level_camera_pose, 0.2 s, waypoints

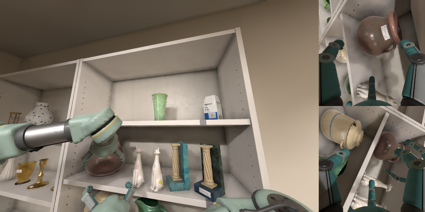R -162 222 389, -45 11 89, 4 -99 14, 116, tips 0 -66 147, 57 33 147, -57 33 147. L -227 96 478, -34 45 83, -17 -89 42, 140, tips 0 78 147, 68 -39 146, -67 -39 146. Camera 227, 0 -21 98, 100 0 0
R459555347455511589504401514116t500500500i500500500m500500500 L443524369466545583483411542140t500500500i500500500m500500500

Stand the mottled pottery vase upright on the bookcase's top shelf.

R452561354453512588495401511116 L443524369466545583483411542139i499500500m501500500
